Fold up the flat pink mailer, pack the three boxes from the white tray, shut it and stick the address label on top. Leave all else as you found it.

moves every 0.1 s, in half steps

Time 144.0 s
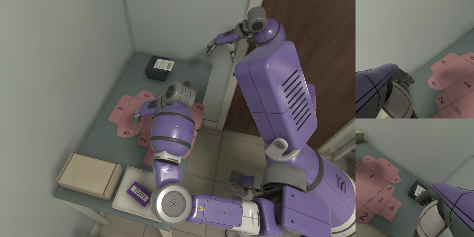C556 R547669452500600500404500530096t515488623i521606624m504606625r487607622e622674447 L476672367500600500596500470096t515512623i521394624m504394625r487393622e494643286

hold
R500496500 L500496500
R500484500e496490501 L500484500e497510508
R501470499e497478500 L503468500e498510513
R501458499e500462500 L503458500e501496513
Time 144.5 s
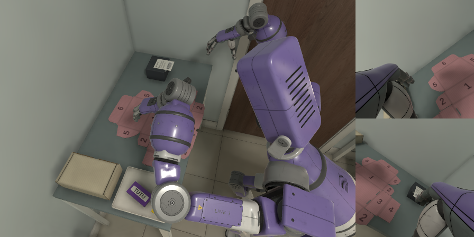C556 R547665452500600500404500529096t515488623i521606624m504606625r487607622e621671447 L477667367500600500595500470096t515512623i521394624m504394625r487393622e494644288

R501452499e500456500 L500450500e504488513
R500446500500500500500e499450501 L500446500e505482514
R499446501e500450500 L500448500e507476513
R500456500e503456500 L500458500500500503500e506476509
R500464500e503464500 L499464501e506478506
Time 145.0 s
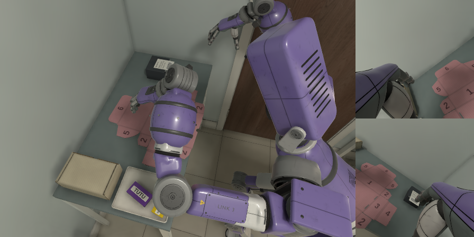C556 R547651452500600500404500529096t515488623i521606624m504606625r487607622e621658448 L477653367499600500595501470096t515512623i521394624m504394625r487393622e495638291

R500466500e501468499 L500466500500500500500e504480507
R500460500e501462499 L500460500e506476509
R500456500e503456500 L500456500e507474507
R500458500e503458500 L500458500e507474510
R499458501e501458499 L500460500e507476510
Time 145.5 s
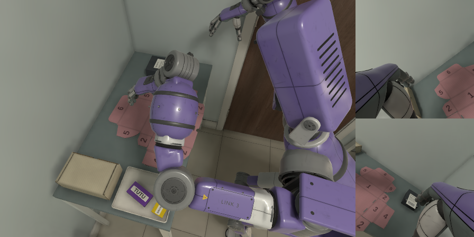C556 R547640452500600500404500529096t515488623i521606624m504606625r487607622e621647448 L477642367499600500596501470096t515512623i521394624m504394625r487393622e497632293

R499458501e501458499 L499460501e508478511
R499464501e501462499 L499464501e508480511
R500476500e501474499 L500476500499500499500e508490511
Re499490499 Le506508511
L497502500
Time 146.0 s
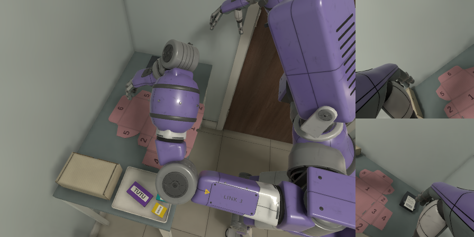C556 R547634452500600500404500529096t515488623i521606624m504606625r487607622e622639447 L476636367500600500596500470096t515512623i521394624m504394625r487393622e499629296

R499500501
hold
hold
hold
Lt511493502i501495498m500498500
Lt542468499i502485493m500490498r499495498
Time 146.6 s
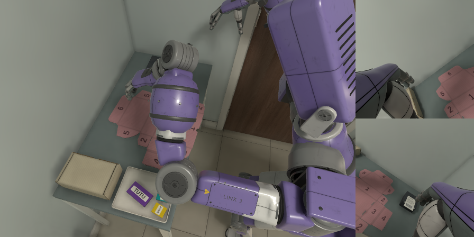C556 R547634453500600500404500529096t515488623i521606624m504606625r487607622e622639447 L476636367500600500596500470096t521509624i521392623m504393625r487393622e499629297

Lt559437483i504470481m500476494r498486495
Lt547414463i504470478m500462483r496472485
Lt503412452i504475478m500465480r496470480
Lt484442465i502488488m500482488
Li501496496m500492492r499493494
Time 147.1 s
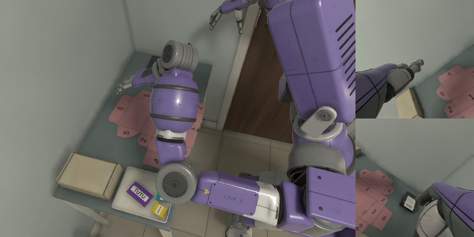C556 R547634453500600500404500529096t515488623i521606624m504606625r487607622e622639447 L476636367500600500596500470033t564402577i526357598m504351606r483359601e499629297

Lt490493497i501502502m501502501r500500501
Lt496505508i502509509m501539520r501517512
Lt490512515i502523518m501592508r504571516
Lt482519516i502526518m501604464r507600481
Lt478517512i501517511m501570443r506581447
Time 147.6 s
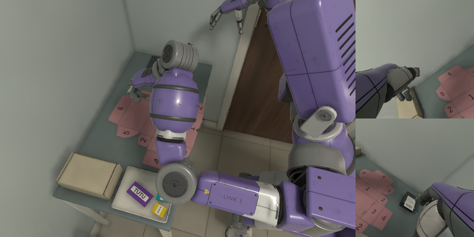C556 R547634453500600500404500529096t515488623i521606624m504606625r487607622e622639447 L476636367500600500596500470000t546413592i529382618m505453598r488447606e499629297

Lt483511504i500512505r504537445
Lt492504501i500506503
Lt498503501i500505502m500500493
Lt500502501m500499495r500499495
Rt511507502i500505498m500502500 Lt500502500r500499495
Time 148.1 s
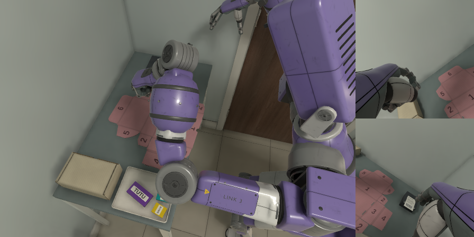C556 R547634453500600500404500529096t515488623i521606624m504606625r487607622e622639447 L476636367500600500596500470000t534421595i529390621m506461566r490464562e499629297

Rt543532499i502515493m500510498r500506498
Rt560563483i504530481m500524494r498514495 Lt499501499
Rt546586463i505529479m500538482r496528485
Rt502588452i504525478m500535480r496530480 Lt499500500
Rt484558466m501518488r497521484
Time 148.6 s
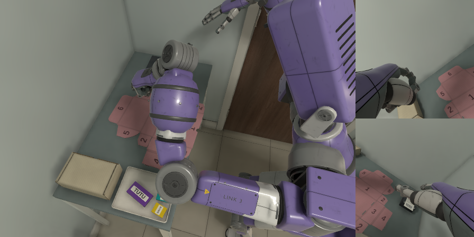C556 R547634453500600500404500530043t573586586i526640601m504648607r484637605e622639447 L476636367500600500596500470000t533422594i529390621m506460564r490463558e499629297

Rt483526484i501504496m501507493r499507494
Rt490507498m500498501
Rt495495508i501488512m500461520r500484511
Rt489489513i502479517m500408508r504431517
Rt482482515i503479516m501396464r507400483
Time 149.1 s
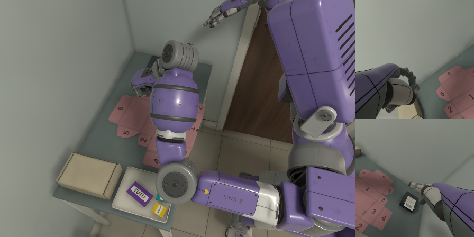C556 R547634453500600500404500530010t557595585i528632608m504609625r484619615e622639447 L476636367500600500596500470000t532422594i529390621m506460564r490463558e499629297

Rt476484510i501479512m501430443r506417450
Rt478491505r504462441
Rt488495501i500492504
Rt490495499m500500493r500501489
R499502499t495493496i500498501m500501495r500501497 L503502500
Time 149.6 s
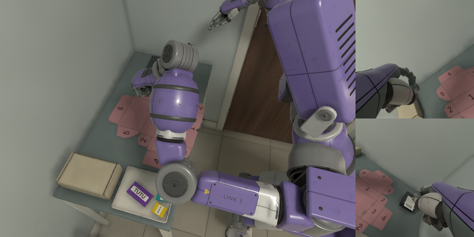C556 R547634453500600500404500530000t534590596i529612621m505539568r490537560e622639447 L476636367500600500596500470000t532422594i529390621m506460564r490463558e499629297

R489532494500498503500 L506534497501502501500e496514479
R476572490501496504500t499494501m500501498r500500499 L510576496503506506500e491522448
R469592488501494507500t500497500 L513602493504508507500e491522436
R466594488501494507500t500499500 L514606492504508507500e496534445
R468596487501494507500 L516606493504508507500e502552459
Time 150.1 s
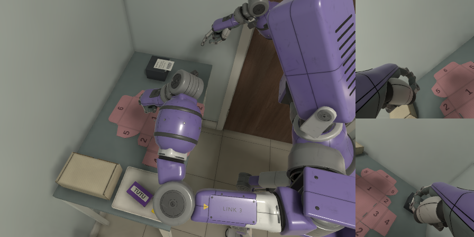C556 R540651450495600500404495526000t533578595i529610621m505540564r490538559e622654444 L479655366495600502594506466000t532422594i529390621m506460564r490463558e497635285

R468596487501494507500 L516606493503506506500e506560466
R466596488501494507500 L514606492503506506500e510564470
R466596488501494507500 L514604495504508507500e513562470
R469594488501494507500 L514604495504508507500e519568471
R468594487503494509500 L516604493504508507500
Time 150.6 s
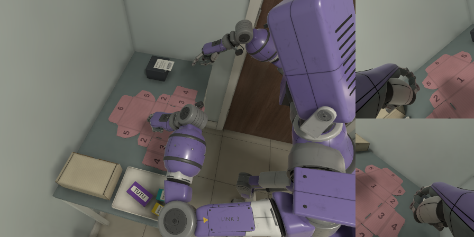C556 R530680447489599501403488520000t533578595i529610621m505540564r490538559e624670436 L483687364488599506590513459000t532422594i529390621m506460564r490463558e500652277

R466596488503496509500 L516606493503508509500
R466598488501496507500 L513606493503506509500
R466594488501494507500e496546462 L511604494504506507500e526550478
R466592488503494509500e493546462 L513602493504508507500e526544481
R466594488503494509500e492542463 L513604493504508507500e527546482
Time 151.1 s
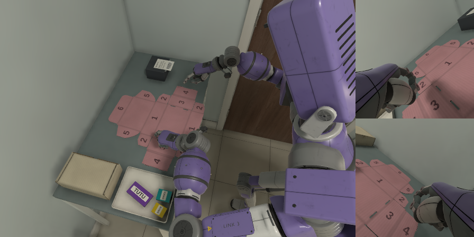C556 R521706443482598502403481515000t533578595i529610621m505540564r490538559e623682426 L486715362482598510586521453000t532422594i529390621m506460564r490463558e508667271

R469594488501494507500e489536466 L513600493504508507500e530544488
R466594488501494507500e483534466 L510568496
R466592488501494507500 L504526499
R477564491
L500500500
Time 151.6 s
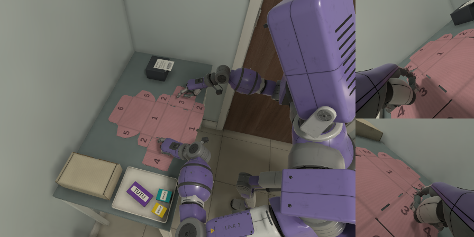C556 R513727441477597502403477510000t533578595i529610621m505540564r490538559e619690418 L488727362479597512584524451000t532422594i529390621m506460564r490463558e512674269

R500502500501500501500
hold
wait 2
R501498499
R501500496 L501500496 B501498500
R503500492 L503500492 B502497500
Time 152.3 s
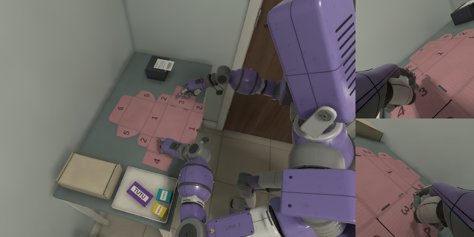C556 R513727441476597503403476510000t533578595i529610621m505540564r490538559e619691418 L488727362480597512584524452000t532422594i529390621m506460564r490463558e512674269

R504500490 L503500489 B504496499
R504500487 L504500484 B505494499
R503500483 L506500483 B506493499
R504500482 L507500482 B506492500
R506500477 L507500479 B507491499
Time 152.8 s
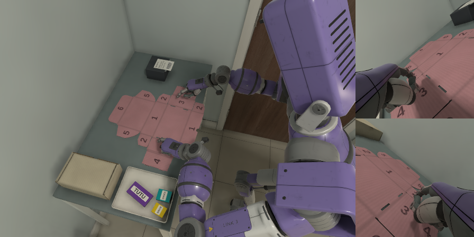C556 R513727441476597503403476510000t533578595i529610621m505540564r490538559e619692420 L488727362480597513584524451000t532422594i529390621m506460564r490463558e511674269

R509500475 L507500473 B507490499
R509500475 L509500475 B508490499
R509500472 L510500470500498500500 B509489499
R507502470 L510502470 B509488499
R509500469500498500500 L510502468e504492473 B510488499
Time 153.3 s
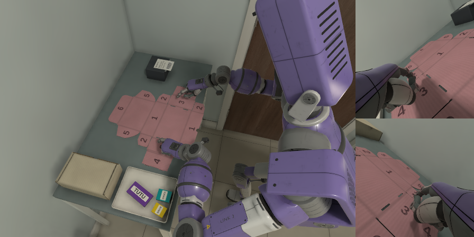C556 R513727441476597503403476511000t533578595i529610621m505540564r490538559e620693422 L488727362479597513584524452000t532422594i529390621m506460564r490463558e510673269

R512500469 L512500469 B510488499
R510500468 L510498468 B510487498
R509500466 L510500468 B510487498
R510500468 L513500468 B510487499
R509500469 L511502469 B510487499
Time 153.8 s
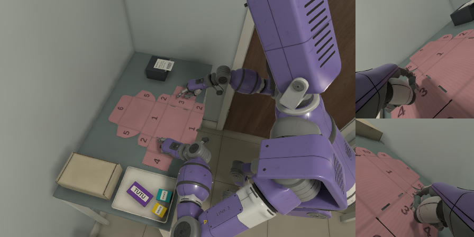C556 R514727441476597503403476510000t533578595i529610621m505540564r490538559e621695425 L488727362479597513584524451000t532422594i529390621m506460564r490463558e509671269

R510500467 L510502467 B510487499
R510502470 L510500470 B510488499
R508500472 L511500472500498500500 B509489499
R507500473500498500500 L510500473 B508490499
R507500476 L508500475e504488482 B507490499
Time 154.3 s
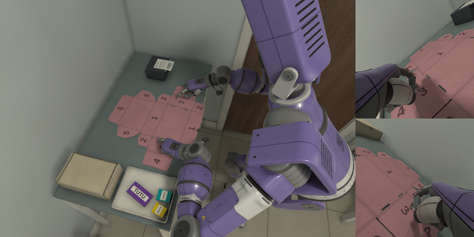C556 R514727441476597503403476510000t533578595i529610621m505540564r490538559e621697428 L488727362479597513584524452000t532422594i529390621m506460564r490463558e509670270

R507500479 L507500479 B507491499
R506500483 L504500482 B506492499
R504500484 L506500483 B505494499
R504500484 L506500486 B504495499
R503500489 L504500490 B503496500
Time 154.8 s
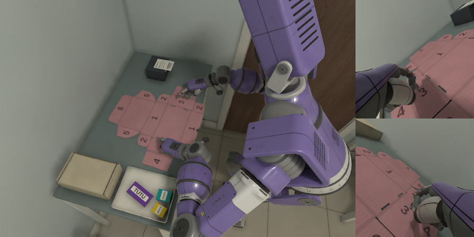C556 R514727441476597503403476510000t533578595i529610621m505540564r490538559e621697429 L488727362479597513584524451000t532422594i529390621m506460564r490463558e508668270

R503500494 L501500493 B502497500
hold
hold
hold
hold
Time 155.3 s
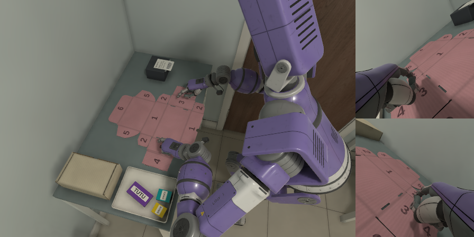C556 R514727441476597503403476510000t533578595i529610621m505540564r490538559e621698429 L488727362479597513584524451000t532422594i529390621m506460564r490463558e509667271

hold
E503501
E521508
E551519
E581531
E597537
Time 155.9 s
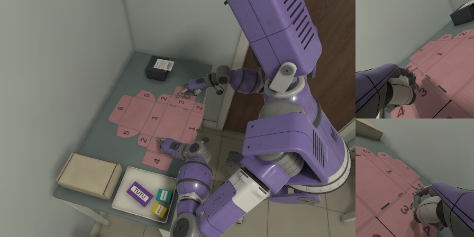C556 R514727441476597503403476510000t533578595i529610621m505540564r490538559e621697430 L488727362479597513584524451000t532422594i529390621m506460564r490463558e509667271

E593535
E568526
hold
hold
hold
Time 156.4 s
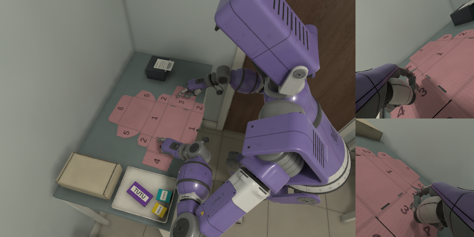C556 R514727441476597503403476510000t533578595i529610621m505540564r490538559e621697430 L488727362479597513584524451000t532422594i529390621m506460564r490463558e509667271

hold
hold
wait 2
Le511512495
Le530528489
Le542538488
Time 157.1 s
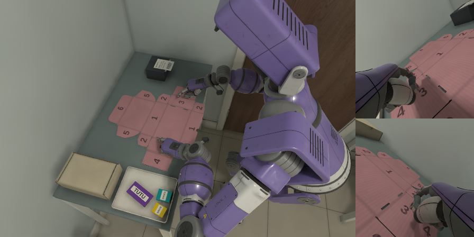C556 R514727441476597503403476510000t533578595i529610621m505540564r490538559e621698430 L488727362479597513584524451000t532422594i529390621m506460564r490463558e511670270

Le549542490
Le550544492
Le553544496
Le554542499
Le557542505
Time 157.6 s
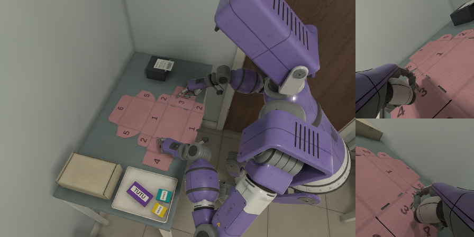C556 R514727441476597503403476510000t533578595i529610621m505540564r490538559e621698430 L488727362480597513584524451000t532422594i529390621m506460564r490463558e525681268

Le562544507
Le564544513
Le566544519
Le570544526
Le571540530
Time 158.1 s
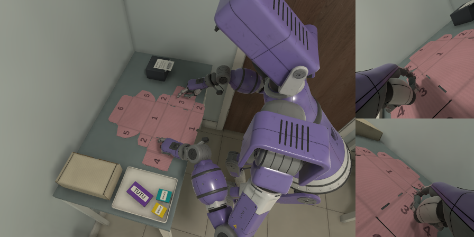C556 R514727441476597503403476510000t533578595i529610621m505540564r490538559e621698430 L488727362480597513584524451000t532422594i529390621m506460564r490463558e542693272

Le550526523
hold
hold
hold
R498520499 L498520499
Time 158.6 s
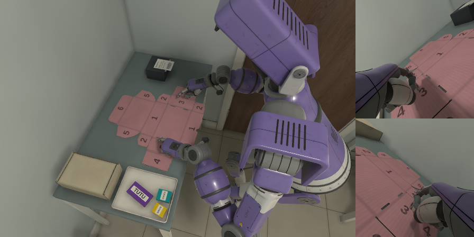C556 R514727441476597503403476510000t533578595i529610621m505540564r490538559e621697429 L488727362479597513584524451000t532422594i529390621m506460564r490463558e549696275

R495538497 L495538497498500501500
R499540498 L501542496
R506534498 L505534496
R510530497 L507530496
R508528498 L507528496
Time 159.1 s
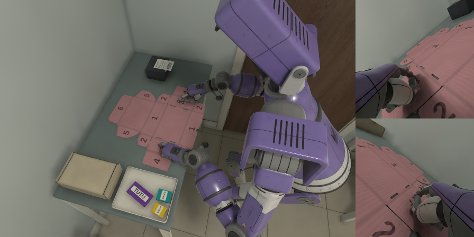C556 R514736440476597503404475510000t533578595i529612621m505540564r490538559e623698427 L488736361479597512584525451000t532422594i529388620m506460564r490463558e552697275

R504520501 L505520496
Ri500496501
Li500505502
Ri500494502
R502510499i500493503 Li500506503
R504514499i500492504 L502516499
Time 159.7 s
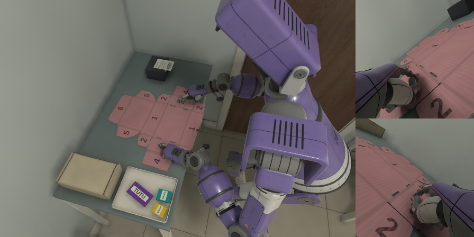C556 R515737440474596503404474510000t533578595i529615619m505540564r490538559e624697427 L489737361477596514583526452000t532422594i529385619m506460564r490463558e554697275

R508518498i500491504 L506518498i500508503
R518518497i500490504 L517518495i500509504
R526516495500498494500i500490504 L531516493496498495500
R533514493500496494500i499484506 L543514490496496495500
R541512491498494492500i500484507 L551512488i501514506
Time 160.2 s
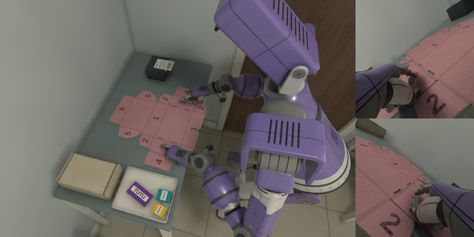C556 R519738439473596503404473510000t533578595i529619617m505540564r490538559e629695426 L494738359477596514584527453000t532421594i529379616m506460564r490463558e560697273

R543512492500494492500i500482507 L553510489495496495500i501516507
R542512492500494492500i500481507 L555510489t500501501i501518507
R542514492i499479507 L553512489496498495500i501519508e535492490
R539514491500496492500i499479507 L551512488496498495500i501520508e533492491
R535514492500496492500i499479507 L545512489494496493500i500522508e529492494
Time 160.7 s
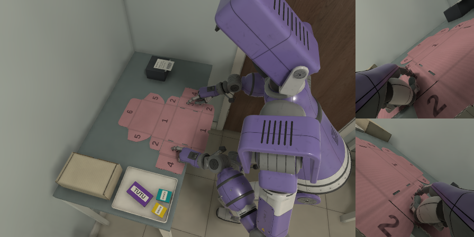C556 R529738437472596501404472506000t533578595i529616619m505540564r490538559e638689427 L507738357476596513586528456000t532422594i530381617m506460564r490463558e571695271

R529516494502496491500i499478507 L537512492i500522508e524494497
R512516499502496491500i500480507 L516514498i499523508e506500500
R501516502i500479507 L500516500i499525508e493506504
R498516501i500478507 Li499526508e488504503
Ri499477506 Li498527507
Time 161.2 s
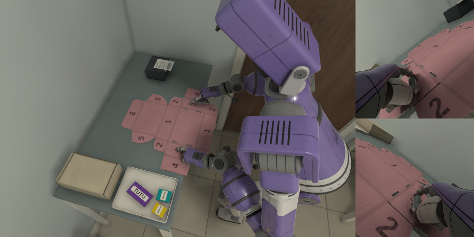C556 R531737437472596501404472505000t533578595i529613620m505540564r490538559e640687429 L510737356475596513586528457000t532422594i530386620m506460564r490463558e574694271

Li498528507
Ri499477506 Li497528506
R504516499 L503516497i497529506
R500500500 L500496500493500491500i497529506
R498480501i498478505 L497474503495500491500i497528506
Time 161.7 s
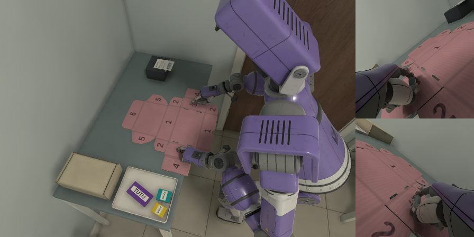C556 R530736437472596501404472505000t533578595i530607622m505540564r490538559e640687429 L509736357475596513586528457000t532422594i529394622m506460564r490463558e574694271

R503462495 L488458503499502482500
R509456487 L478450502506502471500i497516501
R519468470499498498500i500508498 L465456502515504456500i500496500
R528492459500498500500i501516497 L455472502522506444500i501485498
R532504451501498502500i501516496 L448480500524506439500i501482498
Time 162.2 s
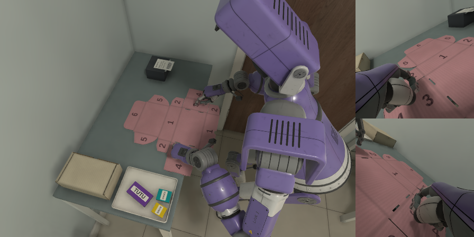C556 R534729431475597501403475503000t533578595i528598624m505540564r490538559e643685426 L503726358506597522590504456000t532423595i527410626m506460564r490463558e555694269

R533506449501498502500i501511497 L444480499527506434500i501486497
R533506449501498502500i500506498 L442482500527504434500i501489497
R534508451 L438482501528504436500i501492497
R534508451499498502500i500502500e532476450 L437486499528504436500
R534508451499498502500 L440488500528504436500
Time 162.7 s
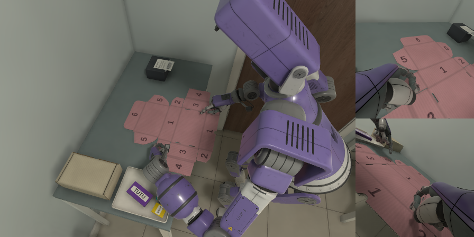C556 R544731417473596501404473502000t533578595i529610621m505540564r490538559e652679412 L488720358564564543575461447000t532422595i529391621m506460564r490463558e532689272

R533506449499498502500 L438490501528504436500
R534506451501498502500 L438494501528504436500
R531506454501498502500 L444498499525504441500
R526506459 L450502500521504450500
R524506466498498501500 L458502499517502458500
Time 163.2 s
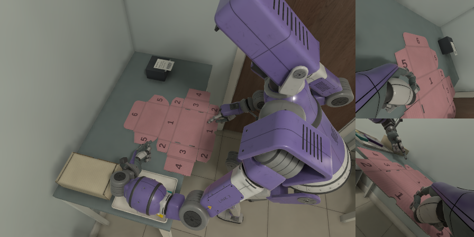C556 R552732404471596500404471500000t533578595i529610622m505540564r490538559e659671401 L474716359586512549546443432000t532422595i529390621m506460564r490463558e514687291

R514504482498498501500 L479504500508500477500
L494504500
hold
hold
hold
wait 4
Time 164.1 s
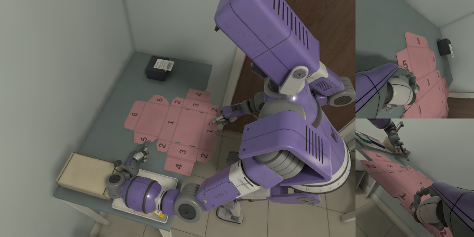C556 R553732403471596500404471500000t533578595i529610622m505540564r490538559e660669400 L472716359587505549542441431000t532422595i529390621m506460564r490463558e510685296

Re500500523
Re501498541
Re501498548
Re498498544
Re498498544
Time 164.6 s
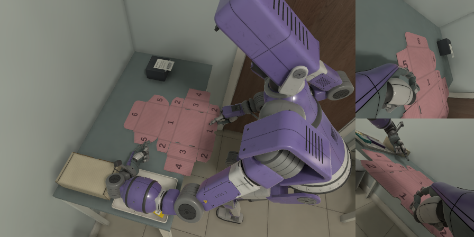C556 R553732403471596500404471500000t533578595i529610622m505540564r490538559e660669409 L472716359587505549543441431000t532422595i529390621m506460564r490463558e510685296

R502506499e498498536 L504502499
R506520500e500500515 L512504497
R510530499 L519504495
R512534499500498500500 L521504494
R512534499 L518502497
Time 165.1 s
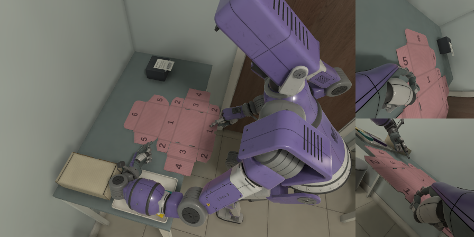C556 R555737403471596500404471500000t533578595i529611621m505540564r490538559e660669413 L475717358587505549543441431000t532422595i529390621m506460564r490463558e513687294

R512536499 L510502499
R510530497 L505506505500498500500
Ri500498500 L507516517
Ri500500499 L513520530
Ri500499500 L516516535
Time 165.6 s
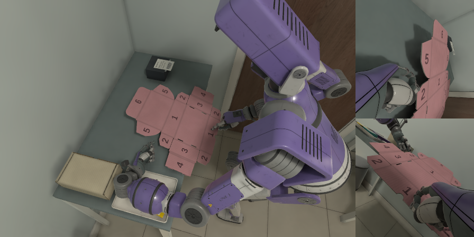C556 R557743402471596499404471499000t533578595i529610621m505540564r490538559e659670412 L478720361586505550543441431000t532422595i529390621m506460564r490463558e515689294

L517510537
L517506539
R500494500501502502500 L516504533
R501482498502506506500 L507502517
R503468495500508506500
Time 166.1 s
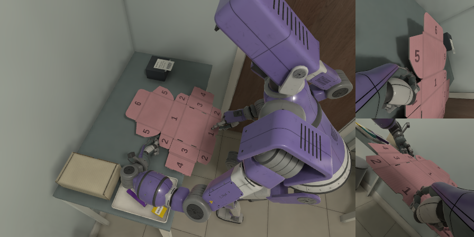C556 R557741402469595500405469501000t533578595i529610621m505540564r490538559e660669409 L482722369587505550543441431000t532422595i529390621m506460564r490463558e517691298

R501458496500506506500
R484458494501504504500
R454468486500504500500
R425480477499502496500
R409490472500502494500e435592498
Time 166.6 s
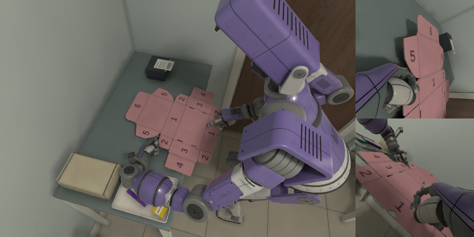C556 R548733399468595501406468505000t533578595i529609621m505540564r490538559e658673404 L482722369586505550543441431000t532422595i529390621m506460564r490463558e517691298

R401492467500502494500e415602507
R402494467498502494500e401598517
R411500473498502492500e401582509
R436512479499502488500e416558503
R469522486499502488500e448532506
